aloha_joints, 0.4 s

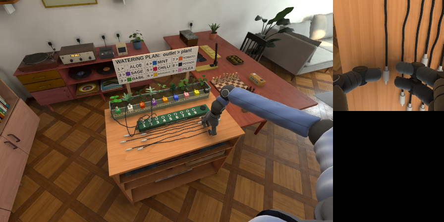R joints 46 51 -62 90 -75 -29 110, 743 -405 34, 11 1 -99, 98 13 11, 23, tips 0 -23 158, 15 22 160, -15 22 160. Torso joints 905. Base. Camera 137 -20 921, 68 -9 -73, -14 -99 0
[0.806, 0.889, -1.083, 1.570, -1.305, -0.505, 1.913, 0.15, 0.000, -0.023, 0.158, 0.015, 0.022, 0.160, -0.015, 0.022, 0.160, 0.905, 0.000, 0.000, 0.000]

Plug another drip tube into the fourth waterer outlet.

[0.860, 0.866, -1.152, 1.534, -1.339, -0.490, 1.905, 0.15, 0.000, -0.023, 0.158, 0.015, 0.022, 0.160, -0.015, 0.022, 0.160, 0.904, 0.000, 0.000, -0.001]
